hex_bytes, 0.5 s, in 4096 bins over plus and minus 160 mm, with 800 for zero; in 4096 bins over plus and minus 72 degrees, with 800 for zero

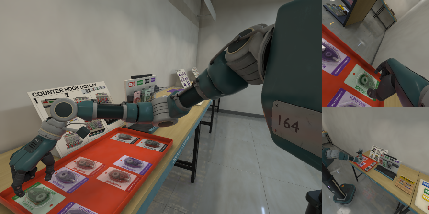R -347 344 368, -16 98 7, -44 -1 -90, 33, tips 15 14 124, 15 80 126, 6 44 74, -10 40 66, -22 39 59. Base. Camera 400, 1 28 96, 100 -2 0

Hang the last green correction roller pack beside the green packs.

84480097A800800800A95800800800800800800800800800800800800800800800800800800
